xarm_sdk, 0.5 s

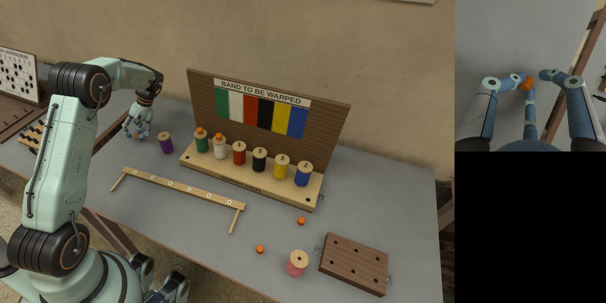R 442 201 28, -41 27 -87, 11 96 24, 26, tips 0 -16 146, 22 13 146, -18 11 148. Base. Camera -62 -487 753, 59 31 -75, 43 -90 -4
arm.set_servo_cartesian([441.8, 200.6, 28.2, 164.5, -24.9, 179.9])
arm.set_gripper_position(154)
arm.move_thumb(0.0, -16.5, 146.4)
arm.move_index(21.6, 12.6, 146.3)
arm.move_middle(-18.1, 10.8, 147.9)
base.move(0.0, 0.0, 0.0)

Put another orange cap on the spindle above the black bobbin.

arm.set_servo_cartesian([439.4, 202.6, 25.5, 175.9, -7.4, 176.6])
arm.set_gripper_position(65)
arm.move_thumb(0.0, -9.9, 144.0)
arm.move_index(22.0, 12.9, 146.3)
arm.move_middle(-12.4, 2.3, 144.5)
